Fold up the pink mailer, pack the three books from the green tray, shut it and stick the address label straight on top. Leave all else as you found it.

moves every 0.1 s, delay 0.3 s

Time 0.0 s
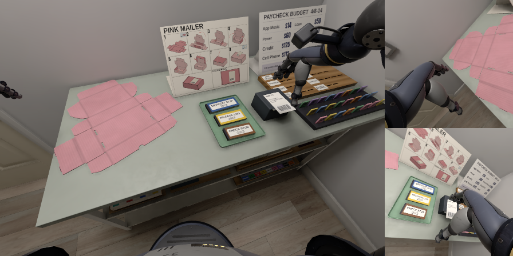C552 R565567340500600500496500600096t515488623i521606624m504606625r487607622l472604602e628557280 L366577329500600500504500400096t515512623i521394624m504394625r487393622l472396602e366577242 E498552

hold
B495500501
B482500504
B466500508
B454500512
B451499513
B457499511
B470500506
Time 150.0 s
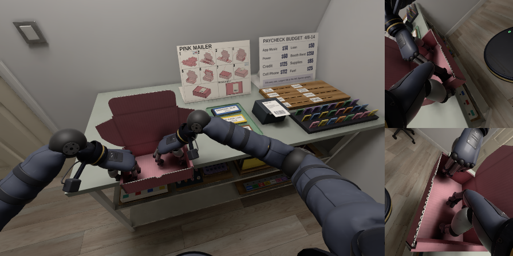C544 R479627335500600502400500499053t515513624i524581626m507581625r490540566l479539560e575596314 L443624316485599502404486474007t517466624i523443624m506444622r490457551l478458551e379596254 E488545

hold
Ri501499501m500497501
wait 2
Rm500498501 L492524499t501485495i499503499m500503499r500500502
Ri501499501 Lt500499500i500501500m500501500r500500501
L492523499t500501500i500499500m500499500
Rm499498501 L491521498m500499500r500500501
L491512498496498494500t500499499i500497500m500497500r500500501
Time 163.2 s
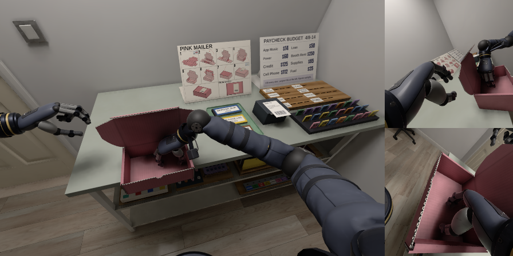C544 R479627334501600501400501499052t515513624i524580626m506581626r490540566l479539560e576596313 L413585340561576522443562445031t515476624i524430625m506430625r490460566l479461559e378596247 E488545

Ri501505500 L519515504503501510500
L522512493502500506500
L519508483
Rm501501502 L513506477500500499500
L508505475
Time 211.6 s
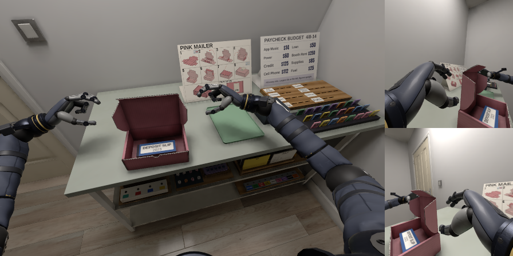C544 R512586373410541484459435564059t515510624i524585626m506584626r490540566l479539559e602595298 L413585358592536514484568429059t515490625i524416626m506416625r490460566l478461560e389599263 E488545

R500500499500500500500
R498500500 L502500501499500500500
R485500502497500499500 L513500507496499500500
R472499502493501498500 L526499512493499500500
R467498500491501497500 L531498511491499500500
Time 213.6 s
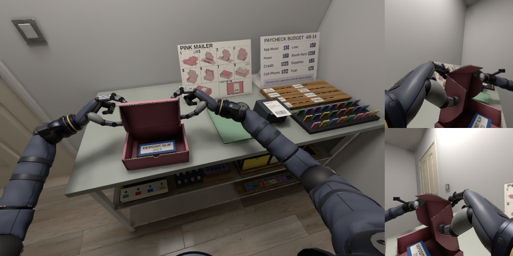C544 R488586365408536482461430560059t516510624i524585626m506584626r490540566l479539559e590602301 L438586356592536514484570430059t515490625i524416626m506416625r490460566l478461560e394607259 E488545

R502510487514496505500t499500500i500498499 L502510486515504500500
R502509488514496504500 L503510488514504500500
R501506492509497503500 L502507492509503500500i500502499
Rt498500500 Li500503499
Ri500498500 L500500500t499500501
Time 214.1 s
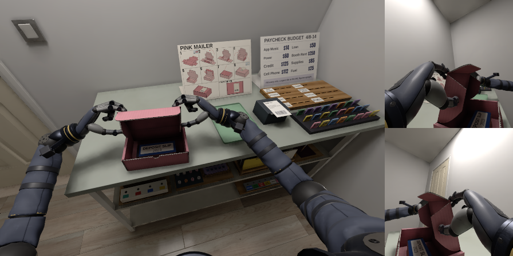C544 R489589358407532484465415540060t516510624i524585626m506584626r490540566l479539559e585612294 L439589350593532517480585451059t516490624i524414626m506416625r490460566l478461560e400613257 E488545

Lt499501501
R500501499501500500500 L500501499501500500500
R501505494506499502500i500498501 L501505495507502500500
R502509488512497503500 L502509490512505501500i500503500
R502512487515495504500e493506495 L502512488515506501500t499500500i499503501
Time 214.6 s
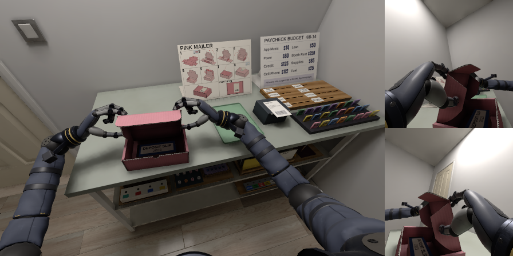C544 R490590356406531484466412532059t515509624i524584625m506584626r490540566l479539559e583614293 L440590348594531517479588458059t516490624i524416625m506416625r490460566l478461560e401614257 E488545

R501513488515495504500 L502513489516506501500
R501513490515495503500t500501500 L502513490516506502500
R501512491514495502500 L502512491514505503500t500499500
R502507493505497497500 L500506494504502505500i501500500e494497497
R502501496496501490500t501502500i500499499m500499499 L499500496493499508500
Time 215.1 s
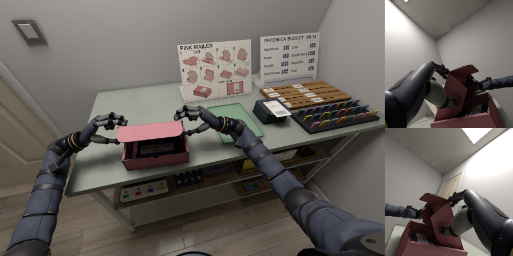C544 R491596351405528485470405509059t514510624i524584626m506584626r490540566l479539559e580617291 L441596343594528517475595482059t515491624i523417626m506416625r490460566l478461560e405616258 E488545

R503497496491503487500t501501500m500500499 L498497496487497509500
R503496497489503486500 L498497496485497509500
R503497498487502486500t501500500i500498500 L498497497484497509500
R503497499487503487500t501501500 L499497497484498508500
R502496498486503489500m500499500e522482505 L499497497483497506500t501495500i500502500m500502500r500500499l501500499
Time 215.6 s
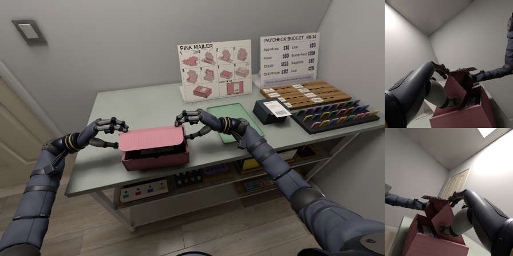C544 R492598348409539485460408506058t514510624i524584625m506583625r490540566l479539559e584615291 L440598340591539515464591481059t515490624i524417626m506416625r490460566l478461560e401614256 E488545

R501496497485503491500m500500501e520482505 L500497497483497505500t501490500i499505500m500504500r500500497l501500497
R501497497485504492500m500499500 L500497497483496503500t501488499i499506499m500506499
R500498498485504492500m500499500 L500497498482496502500t500503500i500501500m500499500r500500501l500500501
R500497498484503492500m500499500 L500498497482497502500l500500502
R500497498484503493500t500499500i500500501m500501500 L500498498483497502500i500498500
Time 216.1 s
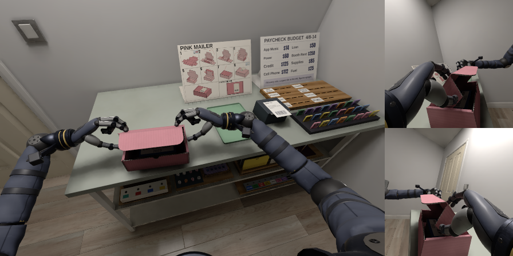C544 R493597346419554476441426533057t515511624i524583625m506583625r490540566l479539559e595606293 L439597338584554503454574450050t515484625i523418626m506419625r490460564l479461558e392610251 E488545

R501498498484504494500i500501500 L500497498483496501500t500505500i500498500m500498500r500500501
R501497498483504494500i500501500 L500497498482496500500e487487496
R501496498483503494500t500499500 L500496499482497501500
R500495499483503494500 L500495499482497501500
R500495500483502493500 L500495500482498501500
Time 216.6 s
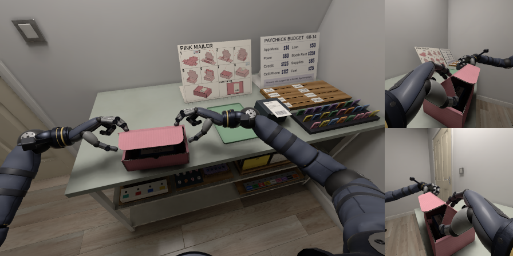C544 R494596345424555464436448556058t515511624i524583625m506584625r490540566l479539559e602598296 L440596336583555491457552426057t515489625i524416625m506417625r490460566l479461559e386605249 E488545

R500495500483502493500t500499500i500501500e503481511 L501495500482498500500m500500501
R500495501483502494500m500500501e503483509 L500495500482498500500
R500495500483502495500t500498500i500502500m500501501e501486508 L500495500482498500500t500502500i500498500m501499500
R500495500483502495500 L500495500482498499500
R500495500483503495500t500497500i500503500m500502500 L500495500483497499500t500503500i500497500m500498500
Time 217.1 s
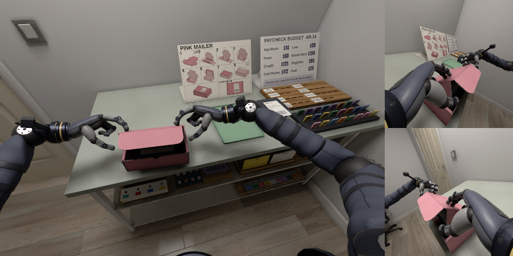C544 R494593344429550451434477572059t515510624i524584625m507585625r490540566l479539559e605588300 L440593335583550476461523411060t515490624i524416626m506415626r490460566l479461559e381598250 E488545

R500495499483503496500 L500495500483497499500m500498500
R500495499482503496500t500496500i500503500m499503499 L500495499482497498500t500504500i500496500m500496500
R500496499482504496500i500503500m499503499 L500495499482496497500m500496500
R500496499484504497500t500497500 L500495499484496498500
R501497499491503498500 L500497499490497499500m499500500
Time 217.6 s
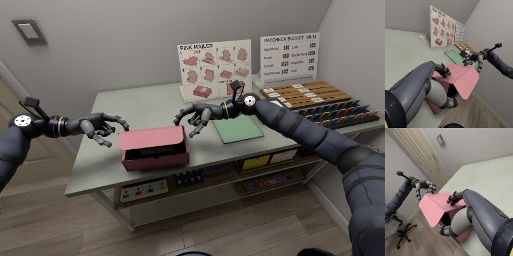C544 R494590344430540441437504577065t515507624i524587625m507588626r490540566l479539559e605582304 L440590335585540466465496406065t515493624i524413626m507412626r490460566l479461559e379592253 E488545

R501499499497501499500
hold
Rm500498500 Lm500502500
Rt500497500i500503500m500501501 Lt500503500i500497500m500499500
R500500499498502500500 L500501499499499500500
R500501498497503499500t500496500i500504500m500503501 L500501499497498500500t500505500i500496500m499496500
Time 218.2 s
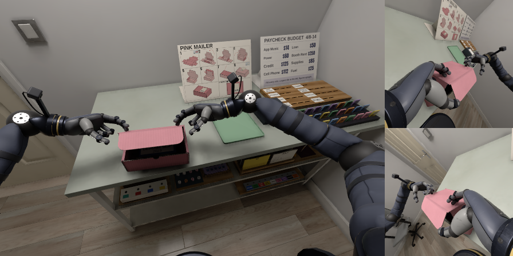C544 R494588343428529437442524578072t515504624i524590625m506592625r490540566l479539559e606580305 L440588335588529463470476408071t515496624i524410626m506409626r490460566l479461559e377590253 E488545

R500502499496503499500t500496500i500503500m500504500 L500501500496497500500t500504500i500497500m499496500
R500502501496503499500t500496500i500504500m499505500 L500502501496497500500t500504500i500496500m499494499
R500502502497503498500t500496500i500504500m499506499 L499502502496497500500t500504500i500496500m500495499
R500502502497503498500t500496500i500504500m499505499 L499502502497497501500t500504500i500495500m500494500
R500501502497504498500t500496500i500504500m499506499 L500501502497497501500t500504500i500496500m500494500
R498501501497505498500t500497500i500503500m499505500 L502501502497495501500t500503500i500497500m500495500
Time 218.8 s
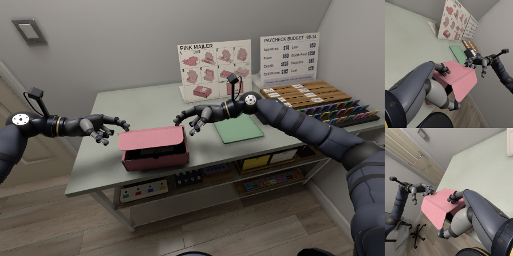C544 R494589343426527439445527579081t515499624i524595625m507596626r490540566l479539559e607579304 L440589335590528465473472408081t515501625i524405626m506405625r490460566l479461559e377590252 E488545

R494502500498510496500 L506501502497490503500m500498500
R489502498499515493500t500498500i500502500m499502501 L510501501497485506500t500502500i500499500
R486500496499517492500 L514500501497483507500i500499500m500501501
R486501496500516492500 L514501501498484507500
R489504497506513495500m499498500e498488506 L512504500504487507500m500501500e492490489
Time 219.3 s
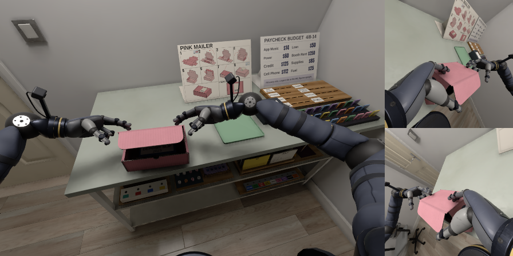C545 R493590344421528446456534583096t515492624i524601625m506605625r490540566l479539559e608576304 L441590336592528473484466408096t515508624i524398626m506396625r490460566l479461559e375589250 E488545

R492507497512508497500t500502500i500498500m500496500 L509507499510491507500t500499500i500502500m500503500
R495507497514504499500t500504501i499499500m500499500 L505507498513496505500t500494501i500501500m499501500
R497508498514502500500t500509502i499497501m500496501r500500497l500501498 L503507498514499504500t500490502i500503501m499504500r500500497l500500498
R499508499512501501500t500514502i499495501m500493501l501500497 L501507500513500503500t500486502i499505501m499506500l501500497
R500507501511500501500r500500497l501500497 L500507501510500502500r500500497
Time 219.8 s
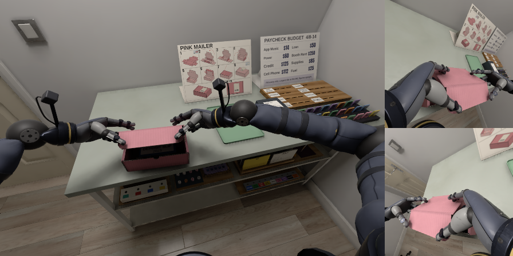C544 R487591344414539468480532593096t515491624i524603625m506605625r490540566l479539559e608569307 L447591338592539497511467406096t515509624i524397625m507397625r490460566l479461559e371584244 E488545

R500505501509499501500t500507501r500500497l501500498 L500506501508500502500i500504501m500505501r500500497l501499497
R499504501507500501500t499504500i500498500m499494500r500500497l500500498 L500505501507500501500t499495500i500502500m500505501r500500497
R499504502506500501500r500500497l500500498 L500504502507500501500i500502500r500500497l500500498
R500504502506500501500i500498500r500500497l500500498 L500504502506500501500t499496500i500502500r500500497l500500498
R500504502507500501500t500504500i500498500m500496500l500501498 L500504502506500501500t499495500i500502500m500503500l500500498
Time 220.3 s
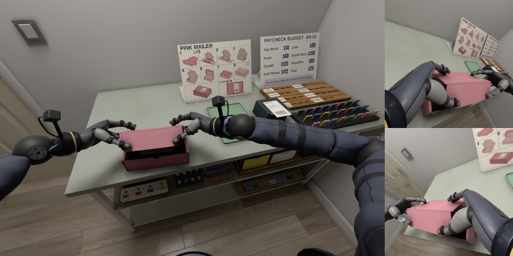C544 R486595344413545480482508598079t516504626i523596627m507599626r490540563l479539556e608575304 L448595338589545509514491401078t516496626i523404627m507403625r490460562l479461556e371586239 E488545

R500503501507500501500t500505500i500498500r500501497l500501498 L499504502507500501500r500499498l500499498
R500503501507500501500i500498500l500501498 L499504502507500501500t499495499
R500503501507500501500t500505499i500498500 L500503501507500501500t498495499i500502499m499502499r499499498l500499499
R500502502506500501500t500505499i500498500m500498500r499501499l500501499 L500502501506500501500t499494499i500502499r499499499l500499499
R500502502506500501500t499505499i500497500m500497500 L500502501506500501500t499493499i500504499m500504499
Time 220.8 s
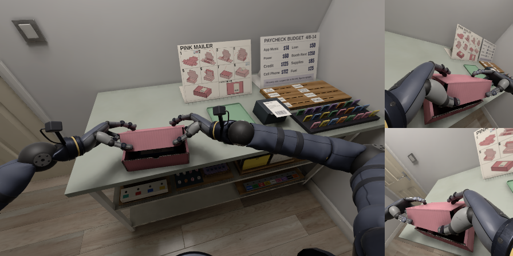C544 R486597345412545486482495598071t516507626i523593627m506594626r490540558l479540553e609580302 L447597339588545514514504401071t516493626i523408627m507408626r491460558l479460553e371588237 E488545

R500502501506500501500t499506499i500496499m500495499r499501499l500501499 L499502501506500501500t499492499i500505499m500506499r500498499l500499499
R500502501507500501500t499506499i500495499m500494499r500501499 L499502501507500501500t498492499i500506500m500508500
R500502500507500501500t499507499i501494499m500493499r500502499 L500502501507501502500t498492499i500506500m500509500
R500502500507499501500t499508499i501493500m500492500 L500502501507501502500t497491499i500506500m500509500
R500502501508499502500t499508499i500493500m500492500 L500502500508501501500t497491499i500505499m500509499
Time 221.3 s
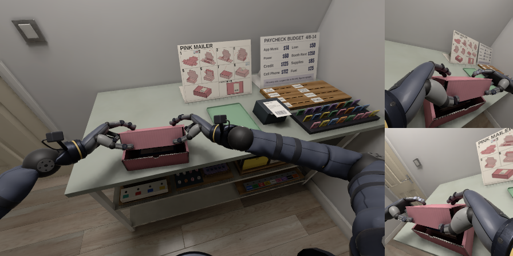C544 R485598345411545491482484597062t517512625i523588626m507591625r490542557l478541551e608585300 L447598339587545519513516402061t518487625i523413626m507410625r490458556l478458551e372590235 E488545

R500502500509500502500t499508499i500494500m499491500 L500503499509500501500t497490499i500505499m500509499
R500507496512500501500t499508499i500495499m499491499 L501507496512500503500t498491499i500505500m500509499
R500511493515501500500t499508499i500495499m500491499 L502511493514499504500t498492499i500504500m499509499
R501514492516501500500t500507499i500496499m500491499 L502515493515499504500t498493499i500504500m499510499
R501514492514501500500t500505499m500493499 L501515493514499504500t499495499m500507499
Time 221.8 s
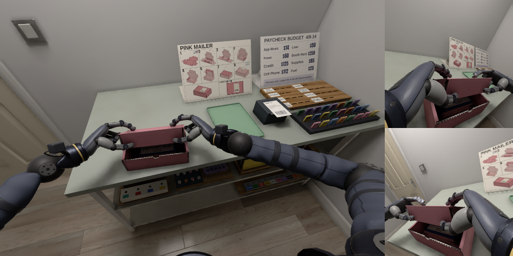C544 R485599346410544497482469593046t517520624i523578626m507585625r490543556l478542551e608592295 L447599340586544525512531406046t517481624i523422625m507417625r490457556l478458551e374594233 E488545

R501511494505502498500t500501500i500501500m500499500e498511489 L502511493504498504500t500499500i500499500m500501500
R500506494495503495500t500499500m500501500e504491506 L502506494493498504500t501500500i500499500m500499500
R500502495491503494500t500498500i500503500m499502500e507482514 L501502494490498503500t502502500i500497500m500499500
R501501496491502495500t501498500i500504501m499502500 L500501494490499502500t501503500i500497500m500499500e483471506
R501500496491501495500t501501500i500501501m499498500 L500500495490499502500t501500500i500499500m499503500e497494500
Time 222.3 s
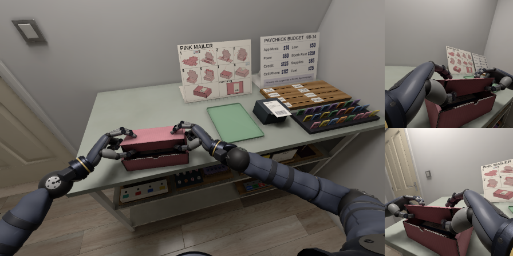C544 R486605343410543508483448584038t516524624i523573625m507581625r490543556l478542551e605604285 L448605337583543537511552415039t515477624i523427625m507420625r490457556l478458551e381605226 E488545

R502500496491501495500t501498500i500505500m499502500 L500499496489499502500t500504500i500495500m499500499
R502501495491500495500 L500501496490499502500
R503505494494499494500t500492500i500507500m499502499r500498504l500499504 L500505493493500504500t499509500i500493500m499499499r500502503l500502504
R504510492499499494500t499494500i500502500m499498499r500499504l500499503 L499510491497501505500t499506500i500497500m499502500r500503504l500501503
R504515492505499495500t499496500i500501500 L498515491503501506500t499503500l500501502
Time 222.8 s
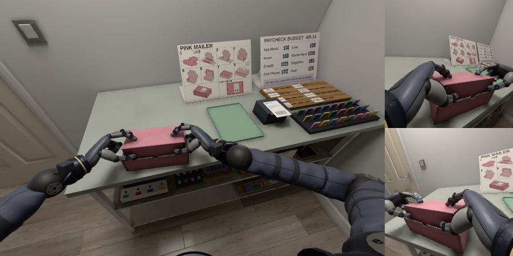C544 R486606340416553504482465592051t516517624i523578626m507589626r490543556l478542551e608595292 L448606334579554530511535407050t516482624i523422625m508411626r490457556l478458551e373593228 E488545

R504518494508499497500m499496500r500500502l500500502 L498518493507501505500m498504500r500500502l501500502
R502513497506499498500m499496500 L499513496506501503500t500499500m499504500r500500502
R501506499m499496500 L499506499m499504500
Rr500499501l501499501 Lr500500501l500501501
Rm500496500
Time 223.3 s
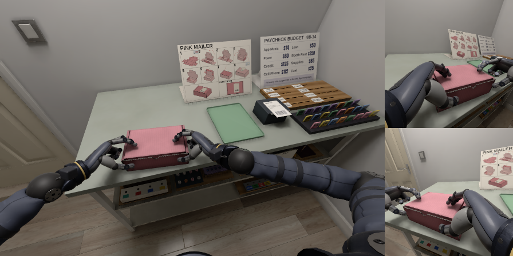C544 R489612336421561504478465591060t515511624i523583625m506591625r490542560l478541554e610595291 L447612330574561529507535407060t515489624i523417625m507410625r490460560l478459554e372592225 E488545

Rm499496501
Re498508495
Rm499495501e495518487
R499501500e492524483
Re490525481
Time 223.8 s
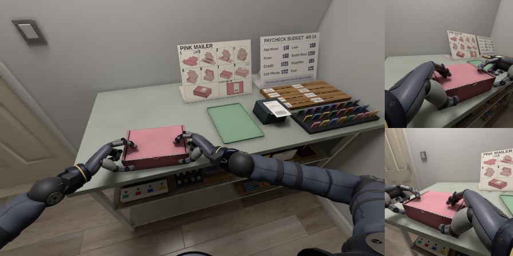C544 R489613336421561505477463590060t515511624i524583625m506590625r490541561l478540556e610595290 L447613330573561530507538408059t515488624i523417625m506412625r490460562l478460556e372592225 E488545

Re488525480
Rm500496499e486526479
Re484527479
Re481527477
Re478526476
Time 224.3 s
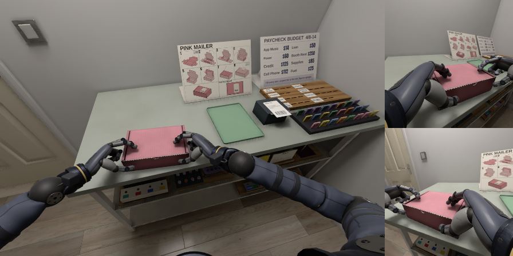C544 R489613336421561505477463590059t515511624i524583625m506589626r490541561l478540556e606607281 L447613330573561530507538408059t515488624i523417625m507412625r490460562l478460556e372592225 E488545

Rt500501500i500499500m499496500r500499503l500500502e474526475 Li501501500m499503500r500500503l501500502
R502490500501500499500t500509500i500490500m499490500r500499505l500499504e481517486 L498490500500501501500t500491500i501509500m500510500r500500504l501501504
R506473499502499498500t500512500i500488500m500488500e495502504 L496474499500502503500t500488500i500512500m500512500r500500504
R509468501506497495500t500511500i500488500m500488500r500500502 L495470500502506507500i500511500m500512500l500500502
R511478503510496490500t500510500i500493500m500488500 L494481503504509511500t500497500i500505500m500505500
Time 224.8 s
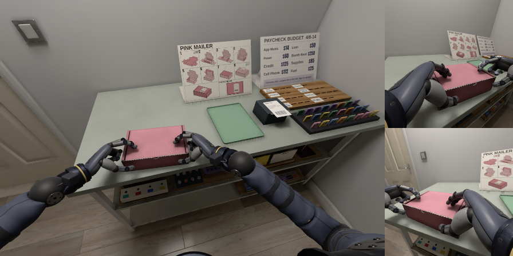C544 R489613336421561505477463590058t515512624i523582625m506587625r490540563l478540557e595620269 L447613330573561530506537407058t515488624i524417625m506413625r490460563l479461557e372592225 E488545

R511487505512494488500t500504500i500496500m500489500 L493490507504511512500t499498500i500502500m500505500
R511491506513494488500t500502500i500496500m500495500 L494493507504512513500t500501500m500501500
R510491507513494488500i500499500m501500500 L495494506505513513500t500495499i499503499m500503499r500500498l500500499
R510490505513494488500t500505499i500497499m500499499r500500499l501501499 L495494506505512513500t500499500i500501500m500501500r499500500
R511491505513493487500t499502500i500499500m500498500r500501500l501500500 L495494507505512513500t500495499i500502500m500502500r500500499
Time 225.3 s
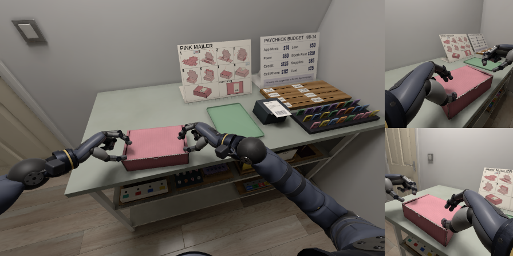C544 R494602338431571510464454581026t515526624i524568625m506567625r490540566l478539560e599615276 L443603331566571523487541410034t515478624i524430625m506427625r490460566l479461560e367581229 E488545

R511491506513493487500t500503500i500499500 L495494507505512513500t500501501i500499501r500500501l500500501
R512492507513494488500t500506499i500497500m500497500r500500498l500500498 L495494506505512513500t500497500i500501500l501500500
R515492506513495489500t500502500i500499500m500499500r500499500l500501500 L495495506505512513500t500502500i500499500
R524494508513498491500t500498500i500501500l500500501 L495495506505512513500t500502500
R537497511512502494500r500500501l500500501 L495495506504512513500
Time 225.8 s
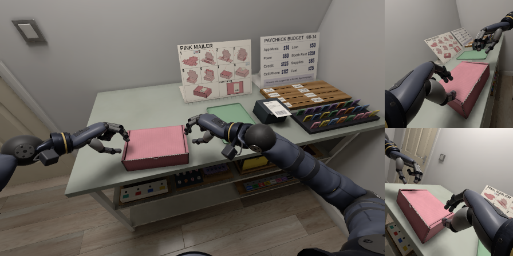C544 R501597341447582522444447563021t515529624i524565625m506566625r490541566l479539560e607603285 L440601334552584516457542420029t515475624i523431625m506430625r490460566l478461559e368582237 E488545

R547501513509506498500m500501500 L495495506504512513500
R552504514507509502500 L496495505505512514500
R552505514506510504500 L495496507504512513500
R549505513506509504500 L493497511502512512500
R548505513506509503500 L491499516500513511500
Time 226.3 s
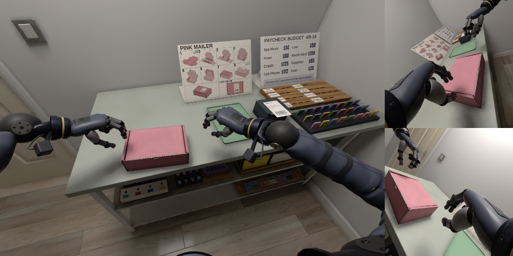C544 R519596348457581540439441553021t515529624i524565625m506565625r490540566l479539559e621590278 L436598337533593514431534437031t515476624i524430625m506430625r490460566l479461559e370581246 E488545

R550506514506510504500 L488501521497513511500
R552506514506511504500 L487501524496514511500
R553506514506511504500 L487501525495514511500
R554506514506511504500 L489501520496511508500
R554507514506511504500 L494501510498506504500
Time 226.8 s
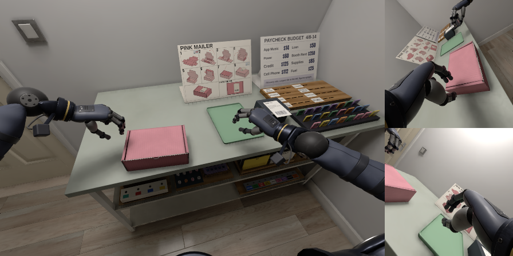C544 R546598356460572556453431555022t515528624i524565625m506565625r490540566l479539559e632579259 L431598345515598509412518456031t515476624i524430625m506430625r490460566l479461559e376579260 E488545

R553506514506511504500 L498500502
R552505514506511504500 L500500500500500501500
R552505514506511504500 L500500500
R552506514506510504500
R551506515506510504500
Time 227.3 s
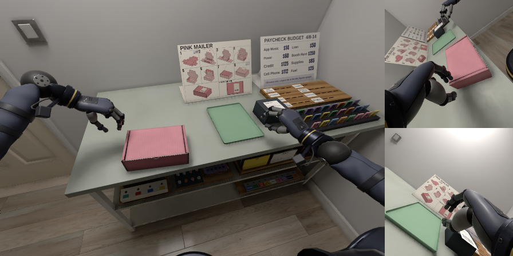C544 R575601364467562571470422555022t515528624i524566625m506565625r490540566l479539559e631583246 L427598352507600503405508468031t515476624i524430625m506430625r490460566l479461559e382574273 E488545

R549508515506510504500
R539513515505509503500
R520522516503505502500
R505523513
R500513507
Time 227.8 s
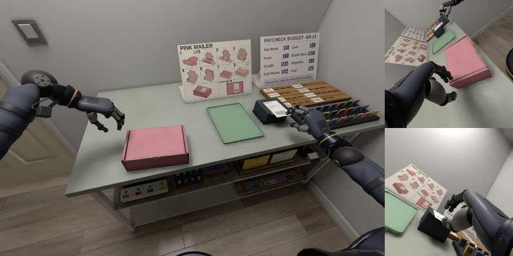C544 R603604372477552582486414550022t515528624i524566625m506565625r490540566l479539559e629589243 L427598352507600502405507468031t515476624i524430625m506430625r490460566l479461559e382574273 E488545

hold
hold
hold
R497500512500501500500
R494500523
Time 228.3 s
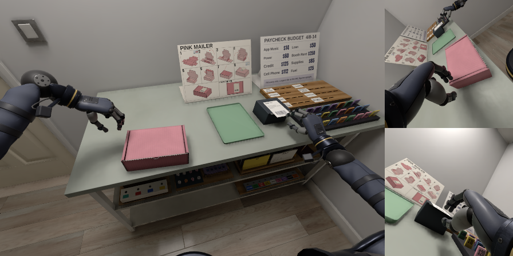C544 R606611377478550584488413548022t515528624i524566625m506565625r490540566l479539559e626594248 L427598352507600502405507468031t515476624i524430625m506430625r490460566l479461559e382574273 E488545

R494499524
R496499519
R498500510
R499500503
hold
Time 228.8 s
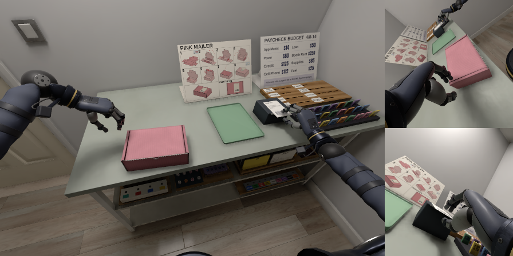C545 R603611385479550584488413548022t515528624i524566625m506565625r490540566l479539559e624596255 L427598352507600502405507468031t515476624i524430625m506430625r490460566l479461559e383574273 E488545

Rt500503500i500497500m500496500
Rt500504500i500496500
Rm500496500
Rt500503500i500496500m500495500
Rt500503500i500496500
Rt500503500i500496500m500495500
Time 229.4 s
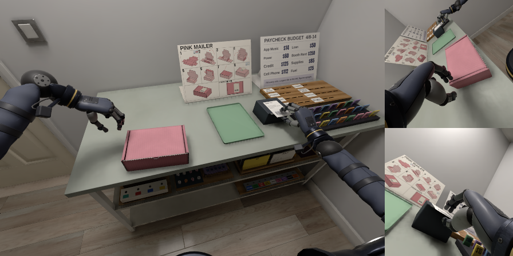C544 R603611387479550584488413549017t515531624i524563625m506562625r490540566l479539559e624596257 L427598352507600502405507468031t515476624i524430625m506430625r490460566l479461559e382574273 E488545

Rt500503500i500496500m500495500
Rt500503500i500496500m500495500
Rt500503500i500496500m500495500
Rt499504500i500495500
Ri500495500m500500499
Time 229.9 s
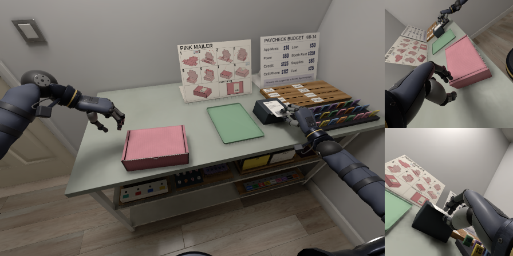C544 R603611387479550584488413549006t515535624i524557625m506556625r490540566l479539559e624596257 L427598352507600502405507468031t515476624i524430625m506430625r490460566l479461559e382574273 E488545

Rt500501500i500499500m500498499
Rt501508497i499497498m499494497r500500499l500500499
Rt502516494i498494497m499490496r500500497l501500497
Rt502521491i497491495m499489494
Rr500500497l501501497
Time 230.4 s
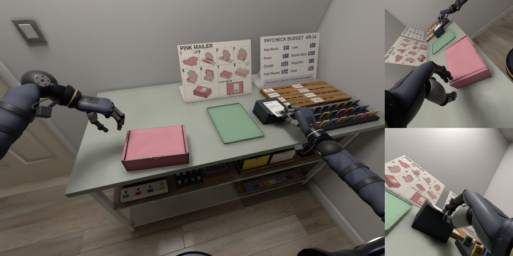C544 R603611387479550584488413548001t515537625i524553626m507553625r490540566l479539559e624596258 L427598352507600503405507468031t515476624i524430625m506430625r490460566l479461559e382574273 E488545

Rt502518493i498491496m498488494r500500497
Rl500500498
Rr500500497l500500498
R501501499l500500498
R501495497r500501497l500501498
